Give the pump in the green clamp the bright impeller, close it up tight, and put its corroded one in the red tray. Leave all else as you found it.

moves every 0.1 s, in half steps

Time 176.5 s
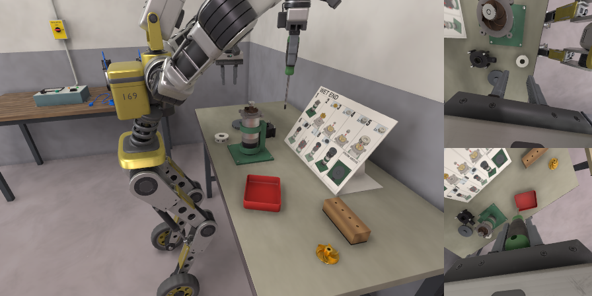C530 R546534423500600500481500402032e502505372 L507571509500600500400500503038e474518574

L537500462500606500500e544520465
L534500461499606498500e539518465
L533500462499606498500e538520463
L535500463501608497500e537520462
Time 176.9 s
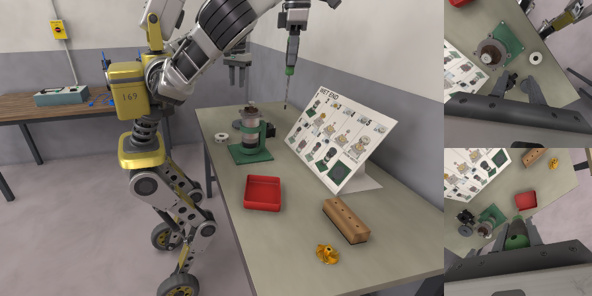C530 R546534423500600500481500402032e502505373 L515571501500600500433500574038e483522566

L535502463502608499500e535520458
L534502461500606500500e532518458
L534500461500606500500e529516457
L534502464499602498500e526516459
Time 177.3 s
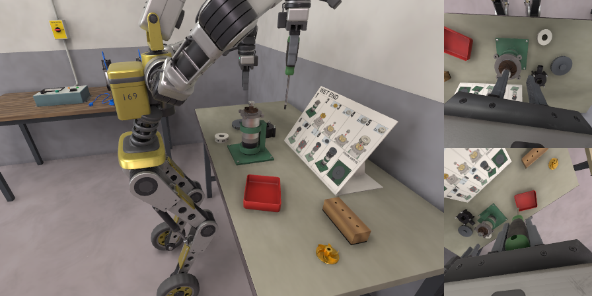C530 R546534423500600500481500402032e502505373 L522571493499600500508500600038e491526556

L530506466499594498500e522520464
L523514476499572498500e516516473
L515520486500546500500
L507514493500522500500
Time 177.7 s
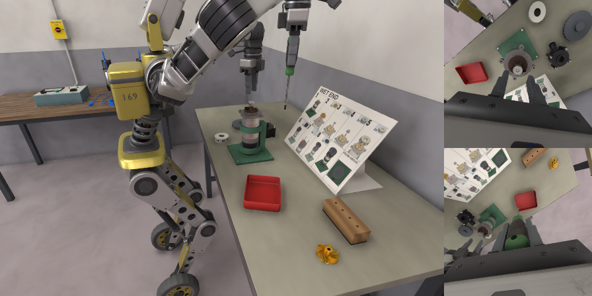C530 R546534423500600500481500402032e502505373 L528574487500600500559500581038e494530550

hold
hold
hold
L500524500
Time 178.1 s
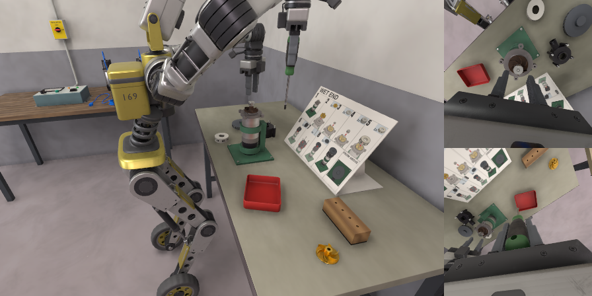C530 R546534423500600500481500402032e502505373 L528575487500600500561500579038e495530550

L501546502
L501552502
L500546500
L500528500
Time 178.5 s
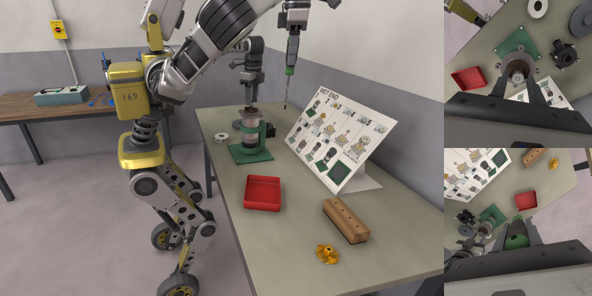C530 R546534423500600500481500402032e502505373 L528585487500600500561500579038e495536551

hold
hold
hold
L500500500500500500462
hold
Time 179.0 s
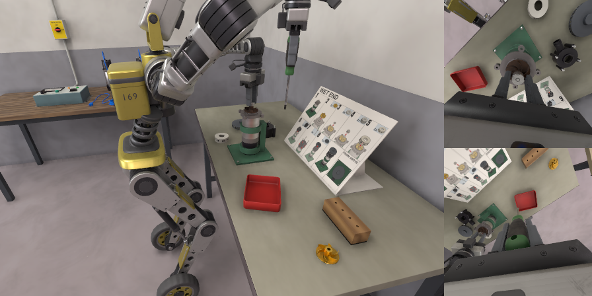C530 R546534423500600500481500402032e502505373 L528586487500600500561500579024e495537551

hold
hold
L500500500500474500500
L500500500500426500500e499488498
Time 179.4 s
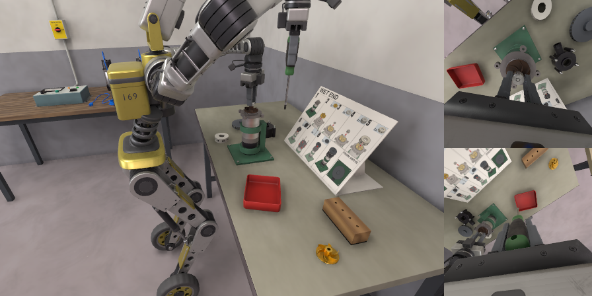C530 R546534423500600500481500402032e502505373 L528586487500600500549500587024e495537551

L500500500500392500500
L500500500500382500500
L500500500500382500500e497486499
L500500500500382500500
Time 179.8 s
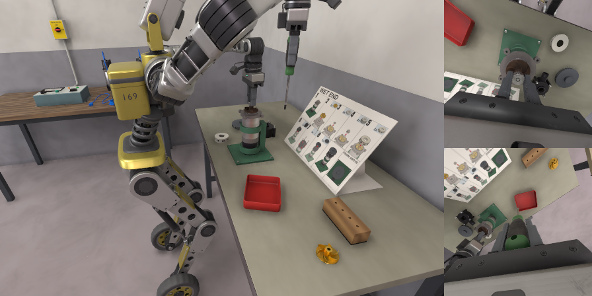C530 R546534423500600500481500402032e502505373 L528585487500600500464500593023e495534551

L500500500500382500500
L500500500500382500500e497486499
L500500500500382500500
L500500500500384500500e496480498
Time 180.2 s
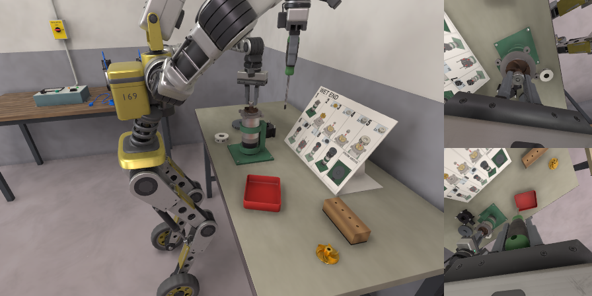C530 R546534423500600500481500402032e502505373 L528585487500600500405500530023e494531551

L500500500500384500500
L500500500500382500500
L500500500500382500500e494482499
L500500500500382500500
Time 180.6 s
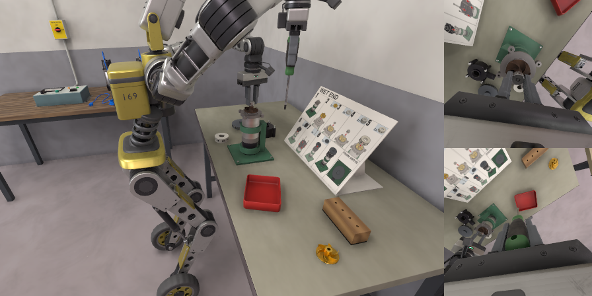C530 R546534423500600500481500402032e502505372 L528585487500600500416500445023e494527550

L500500500500382500500e493478497
L500500500500382500500
L500500500500382500500
L500500500500384500500e492476495
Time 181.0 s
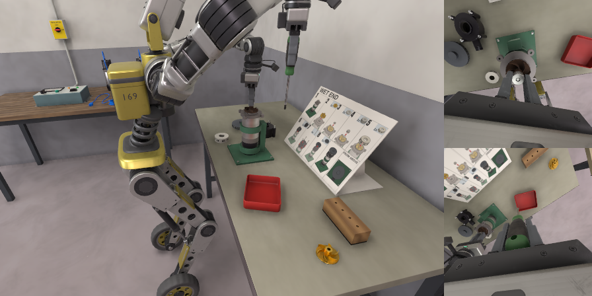C530 R546534423500600500481500402032e502505372 L528585487500600500490500400023e492523549

L500500500499384498500
L500500500500382500500
L500500500500382500500e492474491
L500500500499382498500
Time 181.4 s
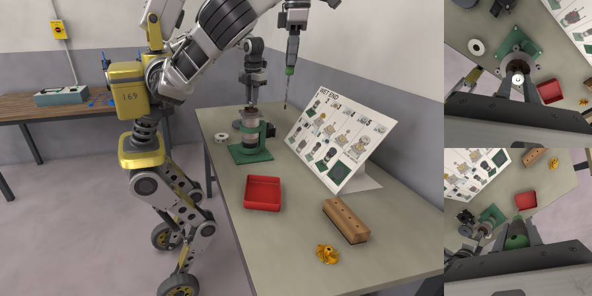C530 R546534423500600500481500402032e502505372 L528585487500600500571500430023e491517547

L500500500500382500500e490472488
L500500500500382500500
L500500500499410498500
L500500500500458500500
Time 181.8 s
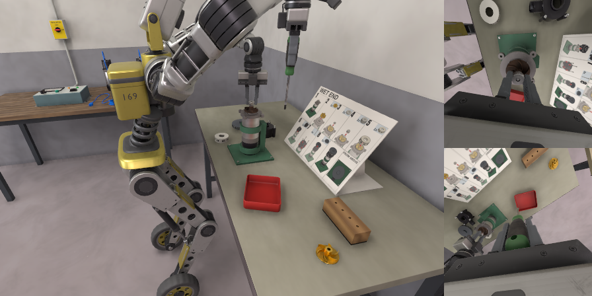C530 R546534423500600500481500402032e502505372 L528585487500600500600500496023e489512545

L500500500500490500500
hold
hold
L500500500500500500511
hold
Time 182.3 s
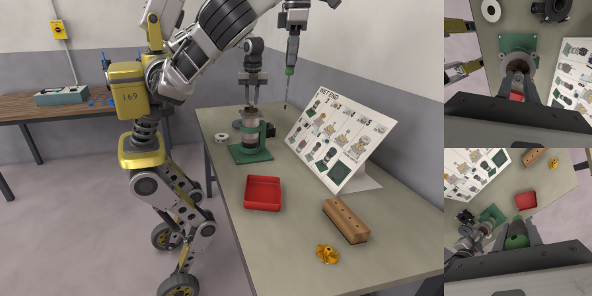C530 R546534423500600500481500402032e502505372 L528585487500600500600500497025e489512545

hold
hold
L500500500500526500500
L500500500500574500500e505514508
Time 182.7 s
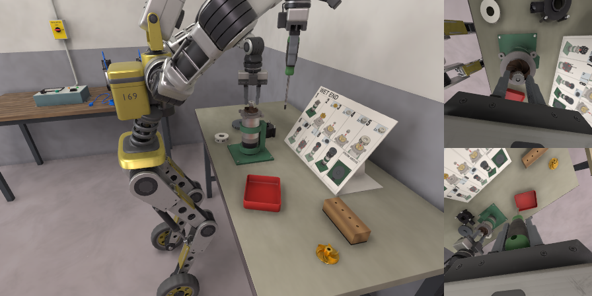C530 R546534423500600500481500402032e502505372 L528585487500600500599500489034e489513545

L501500502500606500500
L500500500500616500500e508524512
L500500500500618500500
L500500500500618500500
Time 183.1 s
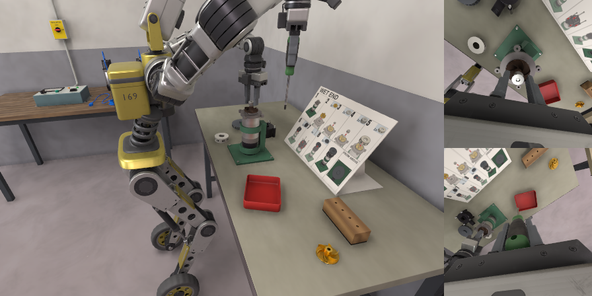C530 R546534423500600500481500402032e502505372 L528585487500600500558500419034e491518548

L500500500500616500500e507522507
L500500500500616500500
L500500500500618500500
L500500500502618499500e505518504
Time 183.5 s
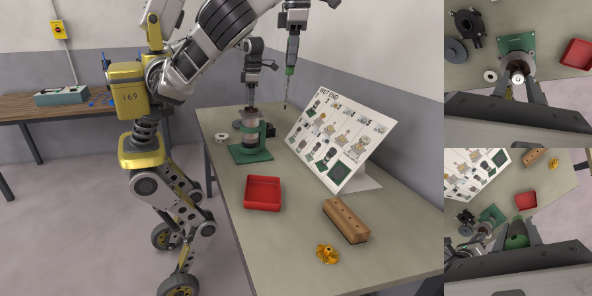C530 R546534423500600500481500402032e502505373 L528585487500600500473500404034e493524549

L500500500502616499500
L500500500500618500500
L500502500500618500500e503516505
L500500500500616500500
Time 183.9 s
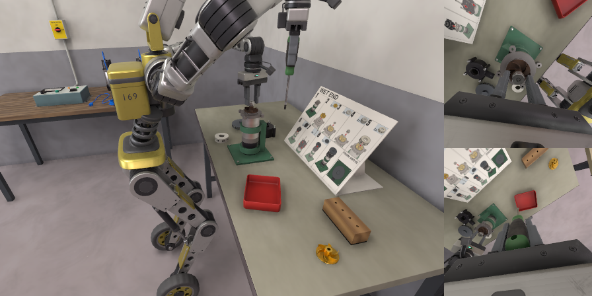C530 R546534423500600500481500402032e502505373 L528585487500600500408500460034e493528550

L500500500500616500500
L500500500502618499500e504514500
L500500500502618499500
L500500500500618500500
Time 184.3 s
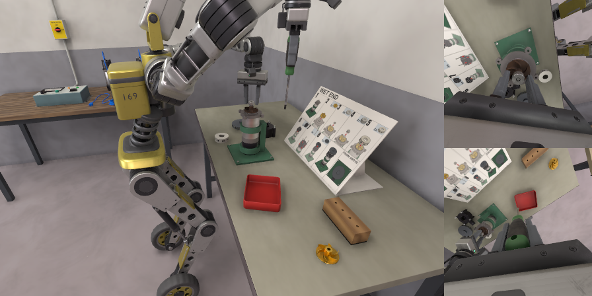C530 R546534423500600500481500402032e502505372 L528585487500600500411500546034e494531551

L500500500500618500500e503512501
L501500502500616500500
L500500500500616500500
L499500498500618500500e502508499
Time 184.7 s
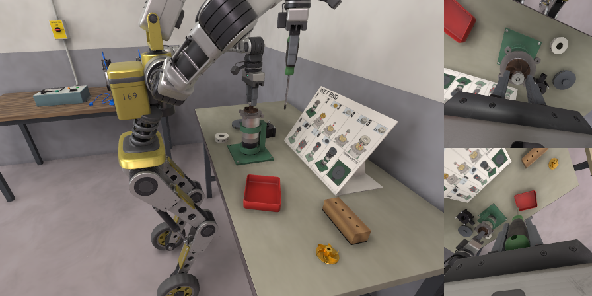C530 R546534423500600500481500402032e502505372 L528585487500600500479500598034e495535551

L500500500502618499500
L500500500500618500500
L500500500500590500466
L500500500500544500500
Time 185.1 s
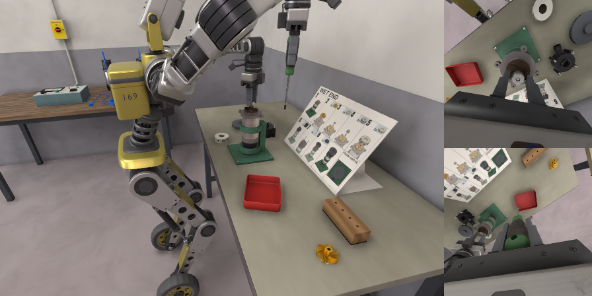C530 R546534423500600500481500402032e502505372 L528585487500600500557500582030e495537551

L500500500
hold
L500500500499472498500e498490501
L500500500500426500500
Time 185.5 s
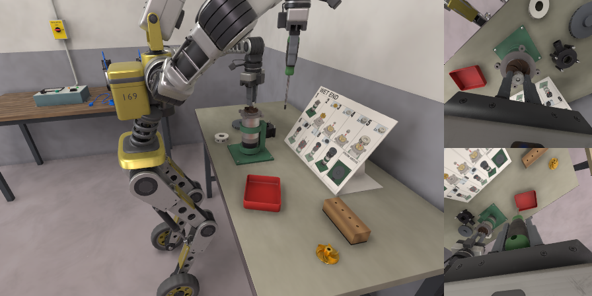C530 R546534423500600500481500402032e502505373 L528585487500600500555500584024e495536551

L500500500500394500500
L500500500500384500500e497486499
L500500500500382500500
L500500500500382500500
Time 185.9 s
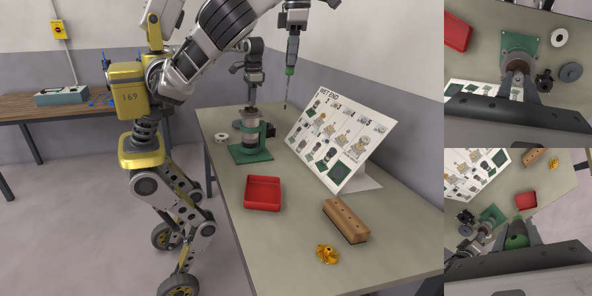C530 R546534423500600500481500402032e502505373 L528585487500600500474500597024e495534551

L500500500500382500500e497486499
L500500500500382500500
L500500500500382500500e498484497
L500500500500382500500
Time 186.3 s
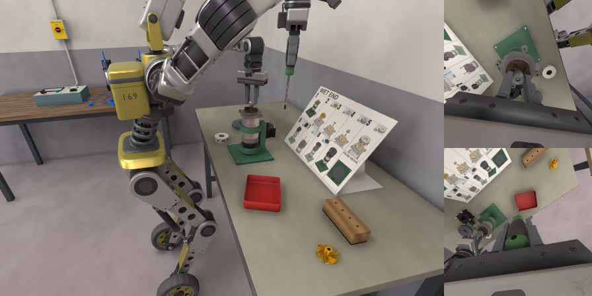C530 R546534423500600500481500402032e502505373 L528585487500600500409500541024e494531550

L500500500500382500500e496484500
L500500500500384500500
L500500500500384500500e494482499
L500500500499382498500
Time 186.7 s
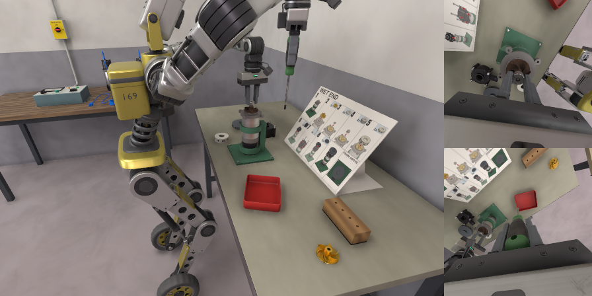C530 R546534423500600500481500402032e502505372 L528585487500600500411500455024e494527550

L500500500499382498500e495480496
L500500500500382500500
L500500500500382500500e494478494
L500500500500382500500
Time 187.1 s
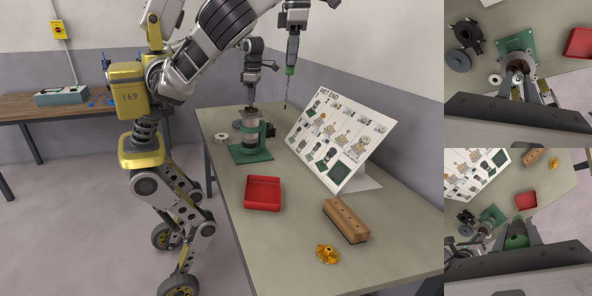C530 R546534423500600500481500402032e502505373 L528585487500600500479500402024e492523549

L500500500500382500500e493476493
L500500500500384500500
L500500500500384500500
L501500502500382500500e491472489
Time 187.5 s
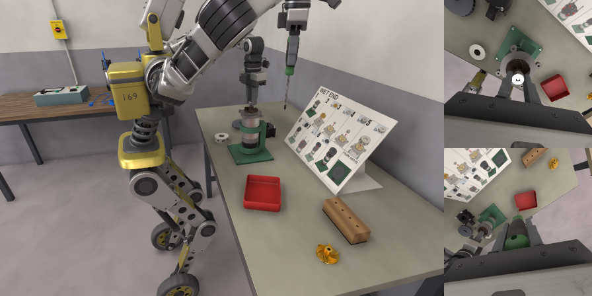C530 R546534423500600500481500402032e502505373 L528585487500600500563500422024e491518547

L501500502500382500500
L501500502500382500500
L501500502499408498500e491476489
L501500502500456500500
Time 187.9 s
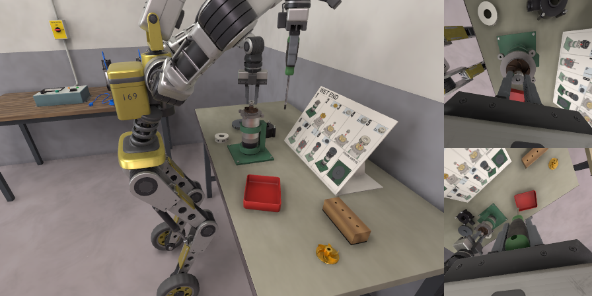C530 R546534423500600500481500402032e502505373 L528585487500600500600500493024e489512545

hold
hold
L501500502500500500511
hold
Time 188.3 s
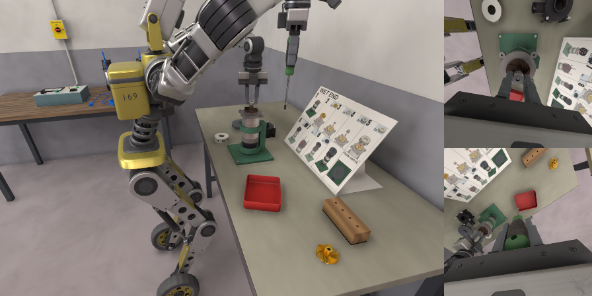C530 R546534423500600500481500402032e502505373 L528585487500600500600500498028e489512545

hold
hold
L499500498500510500500
L499500498500550500500
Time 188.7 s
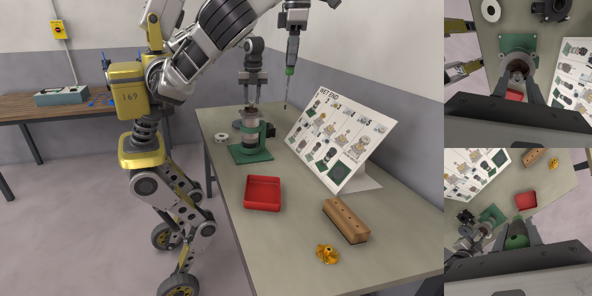C530 R546534423500600500481500402032e502505373 L528585487500600500600500495035e489512545

L500500500500594500500
L500500500502614499500e508524512
L500500500502616499500
L500500500500616500500e507522510
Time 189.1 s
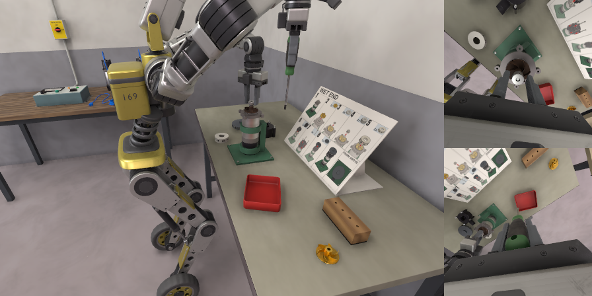C530 R546534423500600500481500402032e502505373 L528585487500600500567500426035e491518547

L500502500500618500500
L500500500500618500500
L500500500500618500500e506520506
L500500500500616500500
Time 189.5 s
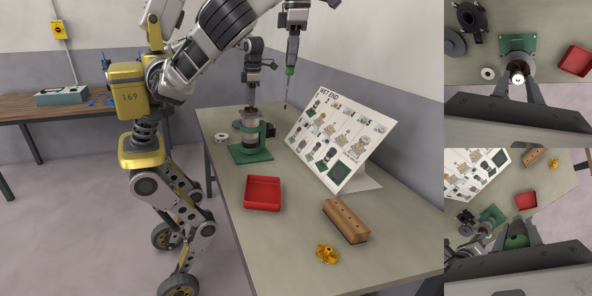C530 R546534423500600500481500402032e502505373 L528585487500600500484500401035e492523549

L500500500500616500500
L500500500502618499500e505518504
L500500500502618499500
L500500500500618500500
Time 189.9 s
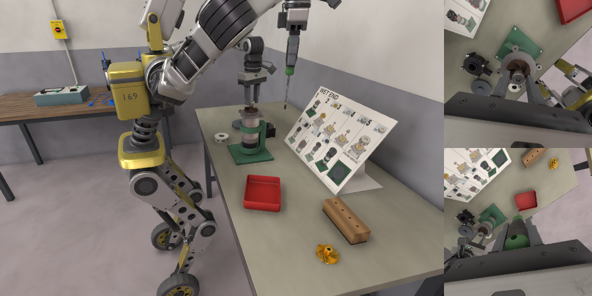C530 R546534423500600500481500402032e502505373 L528585487500600500413500450035e493527550

L500502500500616500500e504516502
L500500500502616499500
L499500498500618500500
L500500500500618500500e503512501
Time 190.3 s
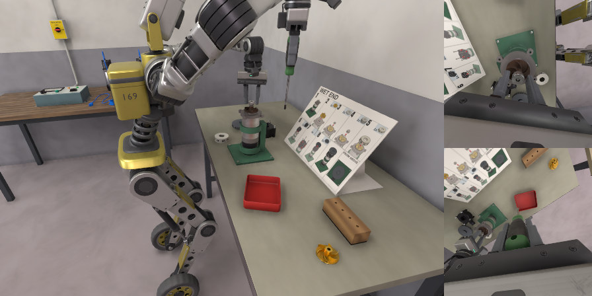C530 R546534423500600500481500402032e502505372 L528585487500600500407500536035e494531551

L501500502500618500500
L500500500502618499500
L500500500502616499500e501510502
L500500500500616500500
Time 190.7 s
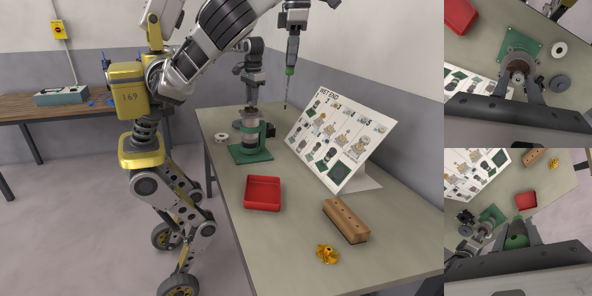C530 R546534423500600500481500402032e502505373 L528585487500600500469500595035e495534551

L500500500500618500500
L500500500500618500500e501510502
L500500500500610500466
L500500500500568500500
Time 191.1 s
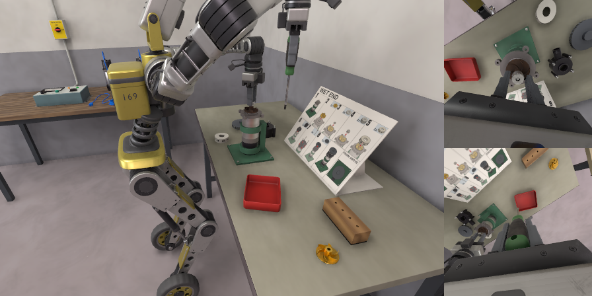C530 R546534423500600500481500402032e502505373 L528585487500600500553500585024e495536551

L500502500500524500500
hold
L500500500500492500500
L500500500500450500500
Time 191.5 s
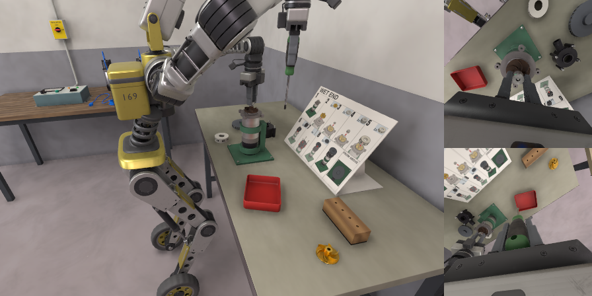C530 R546534423500600500481500402032e502505373 L528585487500600500560500580023e495537551

L500500500500406500500e497486502
L500500500500386500500
L500500500500382500500
L500500500500382500500e497486499
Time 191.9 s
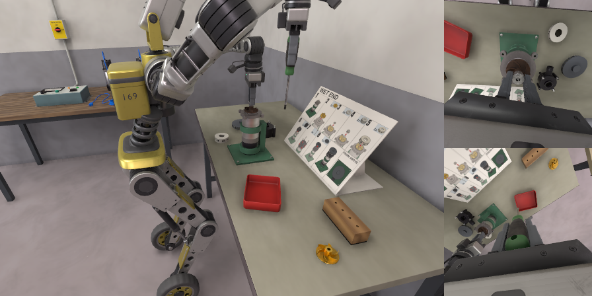C530 R546534423500600500481500402032e502505372 L528585487500600500485500599023e495535551

L500500500500382500500
L500500500500382500500
L500500500500382500500e497486499
L500500500500384500500
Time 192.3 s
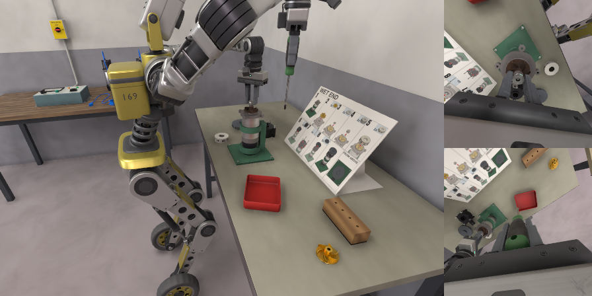C530 R546534423500600500481500402032e502505372 L528585487500600500420500560023e494531551

L500500500500384500500e496482498
L500500500500382500500
L500500500500382500500
L500500500499382498500e494480499
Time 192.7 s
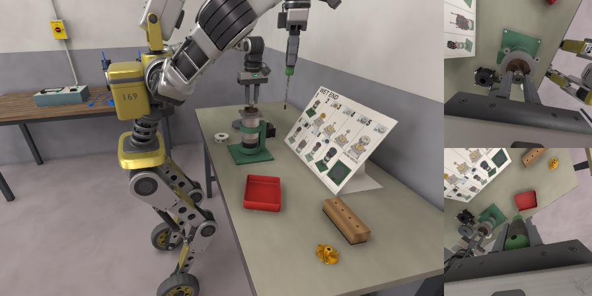C530 R546534423500600500481500402032e502505372 L528585487500600500406500465023e494528550

L502500499499382498500
L502500499500382500500e495480496
L502500499500382500500
L502500499500382500500e492478495
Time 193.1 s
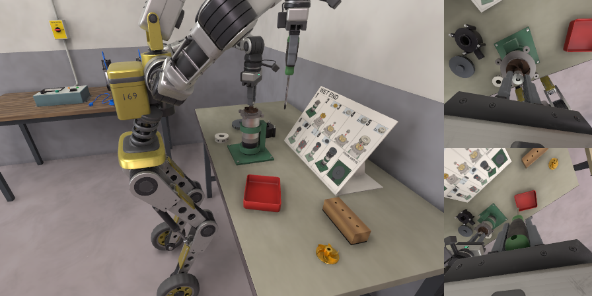C530 R546534423500600500481500402032e502505372 L528585487500600500469500405023e493524549

L502500499500384500500
L503500501499384498500
L503500501499382498500e491474494
L501500502500382500500
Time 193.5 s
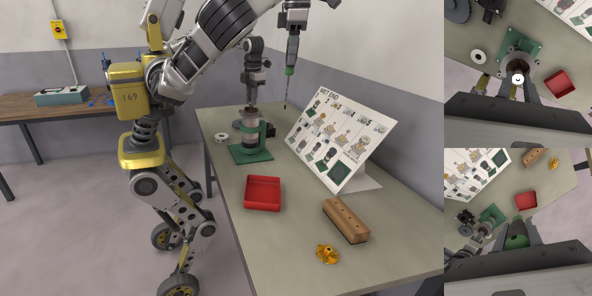C530 R546534423500600500481500402032e502505373 L528585487500600500554500416023e491519548

L501500502500382500500
L501500502500382500500e491472489
L501500502500390500500
L501500502500432500500
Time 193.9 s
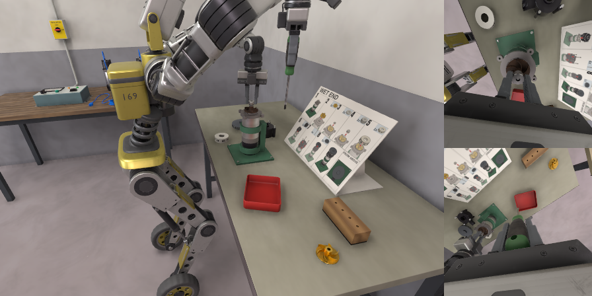C530 R546534423500600500481500402032e502505372 L528585487500600500599500487023e489513545

L501500502500476500500
hold
hold
L501500502500502500511
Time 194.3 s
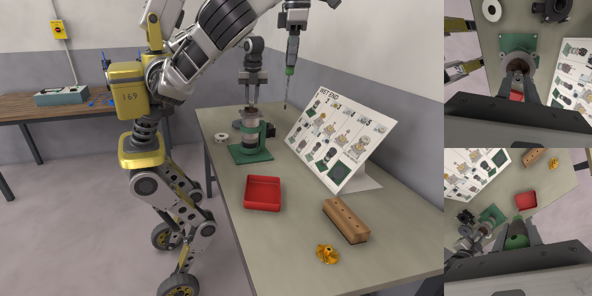C530 R546534423500600500481500402032e502505372 L528585487500600500600500498023e489513545

hold
hold
hold
L499500498500508500500
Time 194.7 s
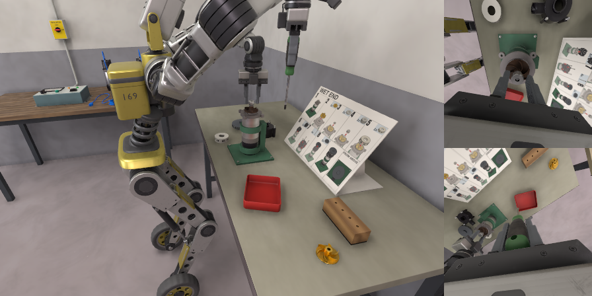C530 R546534423500600500481500402032e502505373 L528585487500600500600500497034e489513545

L499500498500550500500e502508503
L500500500500594500500
L500500500500614500500
L500500500500616500500e508524512
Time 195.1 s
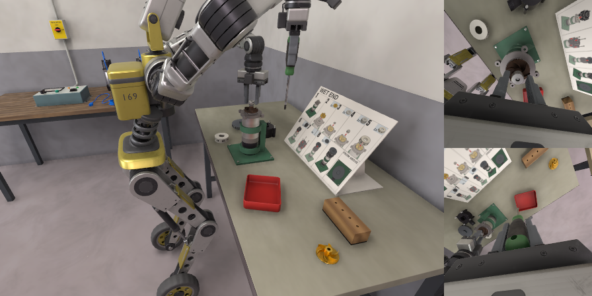C530 R546534423500600500481500402032e502505373 L528585487500600500582500442034e491517547

L500502500500616500500
L500500500499618498500e505520508
L500500500500618500500
L500500500502618499500
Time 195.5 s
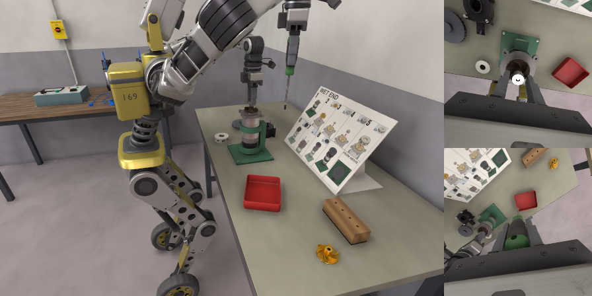C530 R546534423500600500481500402032e502505373 L528585487500600500507500400034e492522549

L500502500502618499500e506520506
L498500501500616500500
L500500500500616500500
L500500500500618500500e504516502
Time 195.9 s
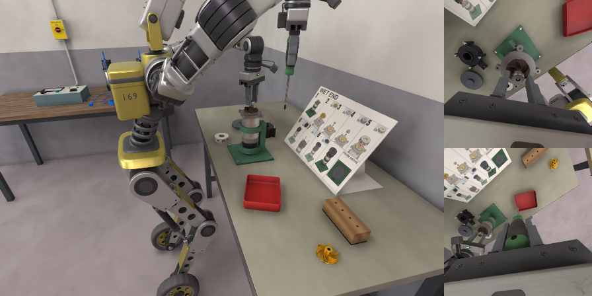C530 R546534423500600500481500402032e502505372 L528585487500600500427500432034e493527550

L500500500500618500500
L500500500502618499500
L500500500502616499500e504514500
L500500500500616500500
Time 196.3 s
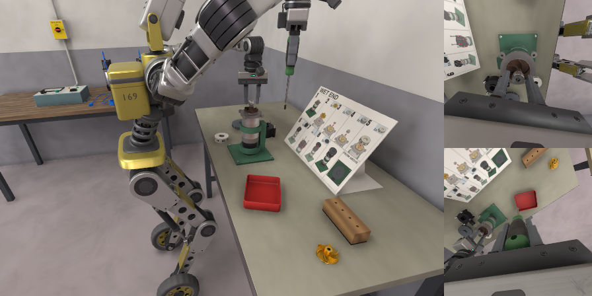C530 R546534423500600500481500402032e502505373 L528585487500600500401500514034e494530551

L500500500500618500500e503512501
L500502500500618500500
L500500500502618499500
L500500500502618499500e503510498
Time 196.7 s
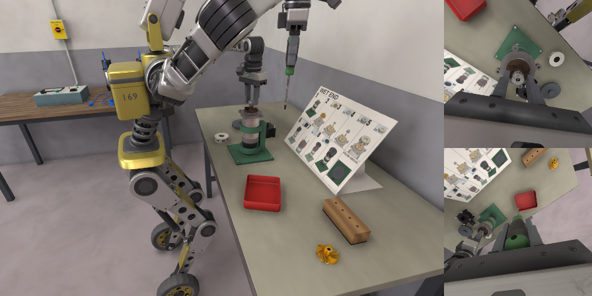C530 R546534423500600500481500402032e502505373 L528585487500600500449500586034e495534551

L500500500500618500500
L500500500500616500500
L500500500500616500500e501510502
L500500500500610500466
